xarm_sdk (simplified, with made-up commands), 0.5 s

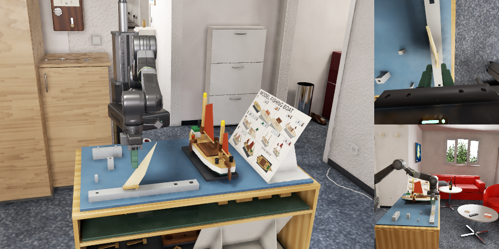R 721 -297 138, 0 0 -100, 97 -25 0, 20. Base. Camera 1787 -701 713, -81 47 -35, 49 87 3
arm.set_servo_cartesian([721.0, -296.7, 138.1, -179.9, 0.0, 75.6])
arm.set_gripper_position(154)
base.move(0.0, 0.0, 0.0)

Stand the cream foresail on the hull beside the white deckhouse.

arm.set_servo_cartesian([721.1, -297.3, 93.3, -180.2, -0.1, 75.6])
base.move(0.1, 0.2, 0.0)
